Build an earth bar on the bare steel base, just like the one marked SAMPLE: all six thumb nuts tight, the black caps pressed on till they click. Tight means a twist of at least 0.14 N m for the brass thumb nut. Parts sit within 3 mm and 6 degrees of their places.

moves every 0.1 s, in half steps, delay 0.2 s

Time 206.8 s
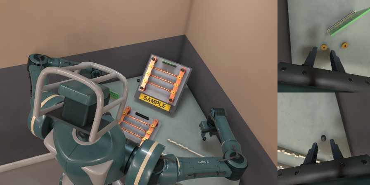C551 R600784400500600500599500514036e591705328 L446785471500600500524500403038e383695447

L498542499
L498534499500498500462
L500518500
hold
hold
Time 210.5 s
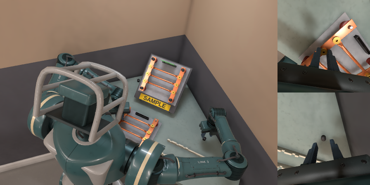C551 R599784400500600500599500514036e591705328 L479781424500600500600500500019e415699452

L502502501500618500500
L502504501500618500500e513484500
L503504499500618500500
L503504499500618500500
L503502499500618500500e509488499
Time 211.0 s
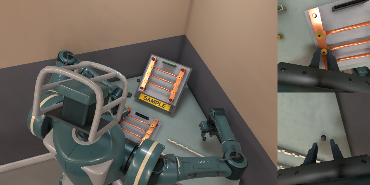C551 R599784400500600500599500514036e591705328 L479781424500600500549500413019e417695453

L503502499500618500500
L503502499500618500500e516484497
L503502499500618500500
L501504498500620500500
L501504498500618500500
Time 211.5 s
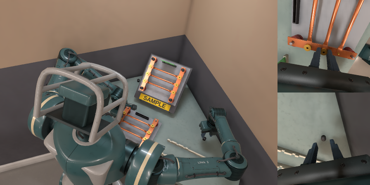C551 R599784400500600500599500514036e591705328 L479781424499600500446500416018e419691452

L501504498500618500500e511486497
L501504498499618502500
L501504498499618502500
L501502498500620500500
L501502498500620500500e507488498
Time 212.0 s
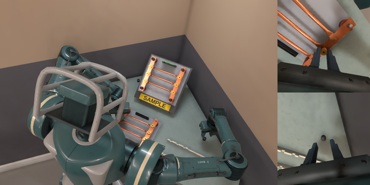C551 R599784400500600500599500514036e591705328 L479781424500600500400500508018e421687452

L501502498500618500500
L501504498500616500500
L501504498500618500500e514488496
L501504498499618502500
L501504498499608502500
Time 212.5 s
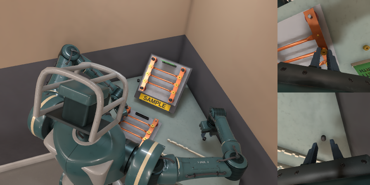C551 R599784400500600500599500514036e591705328 L479782424500600500461500592018e423685451

L500502500500568500500
L500502500500526500500
hold
hold
L500500500500500500500
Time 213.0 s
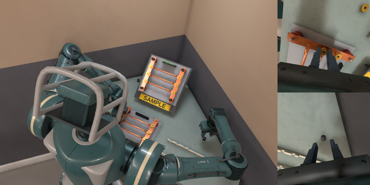C551 R599784400500600500599500514036e591705328 L479782424500600500534500594018e424682451

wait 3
L500500500500500500515
L500500500500500500510
hold
hold
L500500500500496500500
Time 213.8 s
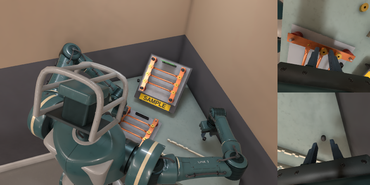C551 R599784400500600500599500514036e591705328 L479782424500600500535500594028e425682451

L500500500500460500500
L500502500500414500500
L500502500501386498500e491510503
L500502500501380498500
L500500500498380499500e493508502
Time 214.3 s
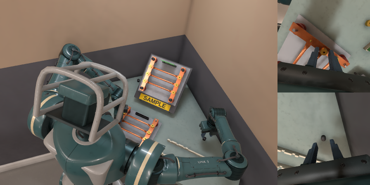C551 R600784400500600500599500514036e591705328 L479782424499600500494500600028e424684451

L500500500498380499500
L500500500500380500500
L498500499500380500500e493512502
L499500502500382500500
L500500500500382500500e493512502
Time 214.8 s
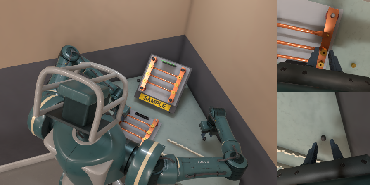C551 R600784400500600500599500514036e591705328 L479782424499600500408500538028e422687452

L500500500500380500500
L500500500500380500500e493506502
L500500500500380500500
L500500500500382500500
L500500500500382500500
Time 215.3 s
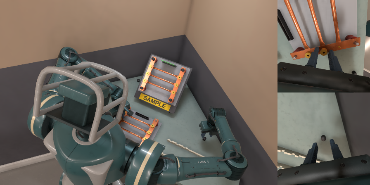C551 R599784400500600500599500514036e591705328 L479782424499600500424499435028e420690452

L500500500500380500500e491514501
L500500500500380500500
L500500500500382500500e493512502
L500500500501380498500
L500500500501380498500e489514501
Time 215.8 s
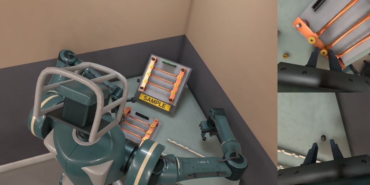C551 R599784400500600500599500514036e591705328 L479782424499600499524500403028e418694452

L500500500500380500500
L500500500500382500500e494514500
L498502499500382500500
L500500500500380500500e489514501
L500500500500380500500
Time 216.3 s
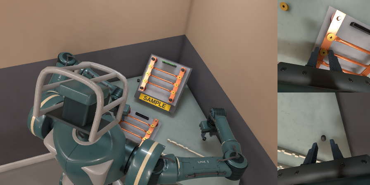C551 R599784400500600500599500514036e591705328 L479782424499600500598501478028e416698452

L502500501501384498472e492514499
L500502500501420498500
L500500500500466500500
hold
L500500500500504500500
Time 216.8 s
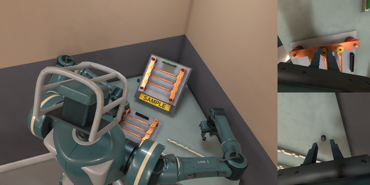C551 R599784400500600500599500514036e591705328 L479782424500600500577500564018e414702452

L500500500500540500500
L500500500500586500500
L500500500500610500500e506480502
L500500500500616500500
L500500500499616502500
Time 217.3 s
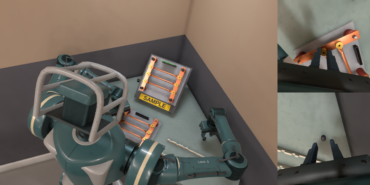C551 R599784400500600500599500514036e591705328 L479782424500600500596500528018e414701452

L500500500499618502500e510480501
L500500500500616500500
L500500500502618501500
L500500500502618501500e513482498
L500500500500618500500
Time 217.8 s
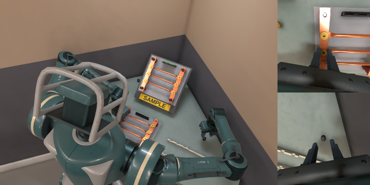C551 R600784400500600500599500514036e591705328 L479782424500600500570500428018e416696453

L500500500499616502500
L500500500502618501500e506484500
L500500500502618501500
L500500500502616501500
L499500502500616500500e511484497
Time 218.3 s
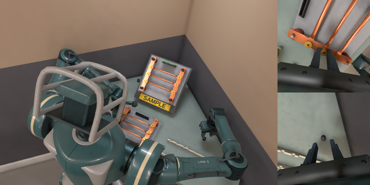C551 R599784400500600500599500514036e591705328 L479782424500600500468500405018e418692452

L499500502500618500500
L499500502502618501500
L499500502502618501500
L499500502502618501500e514484496
L499500502502616501500
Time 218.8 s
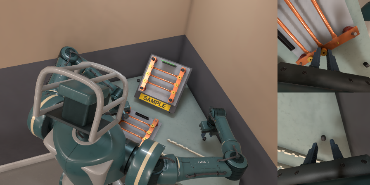C551 R600784400500600500599500514036e591705328 L479782424500600500401500484018e420689452

L499500502502618501500
L502500501500618500500
L502500501500616500500e509486497
L502500501502616501500
L502500501502618501500
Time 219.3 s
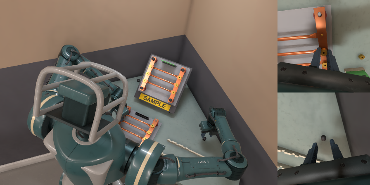C551 R599784400500600500599500514036e591705328 L479782424500600500440500580018e422686452

L502500501500614500500
L502500501500580500500
L502500501500534500500
hold
hold
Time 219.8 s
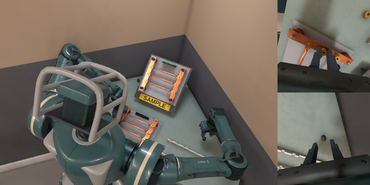C551 R599784400500600500599500514036e591705328 L479782424500600500524500597018e424684451

L502500501500498500514
L502500501500498500510
hold
L498500499500500500500
L498500499500496500500e503494499
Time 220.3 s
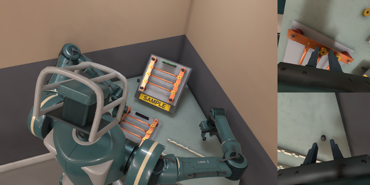C551 R600784400500600500599500514036e591705328 L479782424500600500525500597028e424684451

L500500500500460500500e500496500
L500500500500414500500
L500500500500386500500
L500500500500382500500e495508503
L500500500501382498500
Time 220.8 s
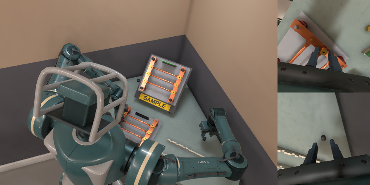C551 R600784400500600500599500514036e591705328 L479782424500600500483500599028e424684451

L500500500501380498500
L500500500500380500500e497510501
L500500500500380500500
L500500500500382500500
L498500499498382499500e491510501
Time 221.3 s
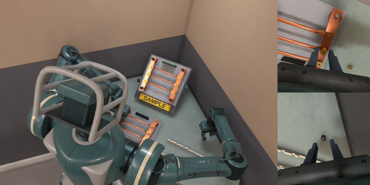C551 R599784400500600500599500514036e591705328 L479782424499600500404499529028e422687452

L500500500500380500500
L500500500500380500500
L500500500500380500500
L500500500500380500500e496512501
L500500500501380498500
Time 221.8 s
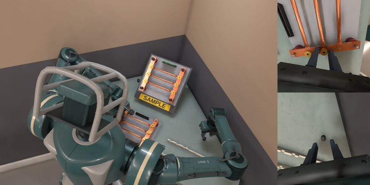C551 R600784400500600500599500514036e591705328 L479782424499600500431499427028e420690452

L501500498501380498500
L500500500500382500500e493516502
L500500500500382500500
L500500500500380500500e491512501
L500502500500380500500
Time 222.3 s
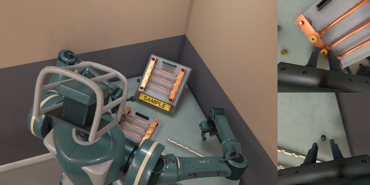C551 R599784400500600500599500514036e591705328 L479782424499600500534500406028e418694452

L500500500501382498500e494510500
L500500500501382498500
L500500500499380497500
L500500500498380499500e490520499
L498500499500380500500
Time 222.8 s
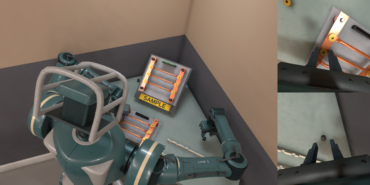C551 R600784400500600500599500514036e591705328 L479782424500600500599500488028e416698452

L500500500500384500472e496512499
L500500500500420500500
L500500500500468500500
L500500500500494500500
L500500500500502500500
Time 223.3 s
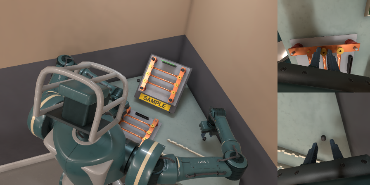C551 R599784400500600500599500514036e591705328 L479782424499600500570501571019e414702452

L500500500500540500500
L500500500500588500500
L500500500500612500500e506482502
L500500500500618500500
L500500500500618500500
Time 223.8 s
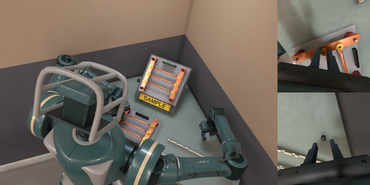C551 R599784400500600500599500514036e591705328 L479782424500600500593500537018e414701452

L500500500500620500500e508482501
L500500500500620500500
L500500500502618501500e513480500
L500500500502620501500
L500500500499620502500
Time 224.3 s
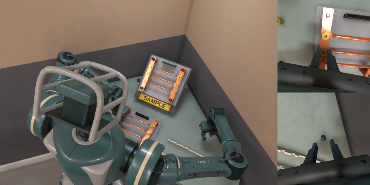C551 R600784400500600500599500514036e591705328 L479782424500600499575500434018e416697452

L498500499499620502500e513484498
L498500499502618501500
L500500500502620501500
L499500502500618500500e511484497
L499500502500620500500
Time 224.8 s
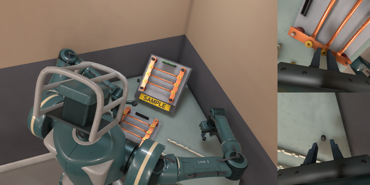C551 R600784400500600500599500514036e591705328 L479782424500600500474500403018e418692452

L499500502502620501500
L499500502502620501500e511488497
L499500502502620501500
L499500502502620501500
L501500503502618501500e511484497
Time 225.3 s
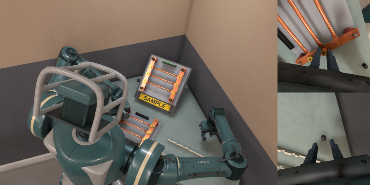C551 R599784400500600500599500514036e591705328 L479782424500600500402500480018e420689452

L501502503500618500500
L502502501500620500500
L502502501502620501500
L502502501502618501500e507486498
L502502501500618500500
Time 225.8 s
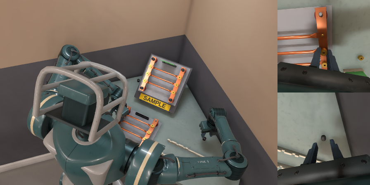C551 R599784400500600500599500514036e591705328 L479782424500600500438500578018e422686452

L502502501500616500500
L502502501500580500500e507490498
L502500501500534500500
hold
hold
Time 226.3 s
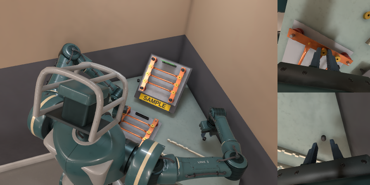C551 R599784400500600500599500514036e591705328 L479782424500600500523500597018e424683451

L502500501500500500514
L502500501500500500510
hold
hold
L501500498500496500500
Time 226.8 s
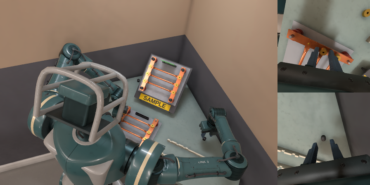C551 R600784400500600500599500514036e591705328 L479782424500600500524500597028e424683451

L501502498500460500500
L500500500500414500500
L499500502501388498500
L500500500501380498500e497508501
L500500500500380500500
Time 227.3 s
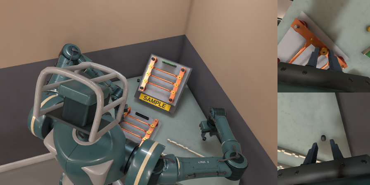C551 R600784400500600500599500514036e591705328 L479782424500600500483500598028e424684451

L500500500500380500500
L498502499500380500500e493512502
L500500500500382500500
L500500500500382500500
L500500500501380498500e493510502
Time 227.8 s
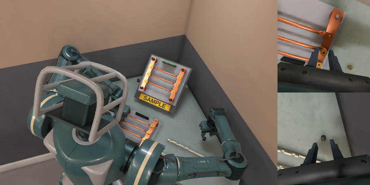C551 R599784400500600500599500514036e591705328 L479782424499600500404499528028e422687452

L500500500501380498500
L500500500500380500500
L500502500498382499500e491514501
L500500500500380500500
L500498500500380500500
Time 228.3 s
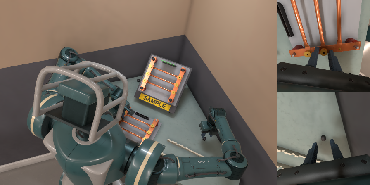C551 R600784400500600500599500514036e591705328 L479782424499600500432499427028e420690452

L500500500501380498500e491512501
L500502500501380498500
L500500500500382500500
L500500500498382499500e494512500
L500500500500380500500
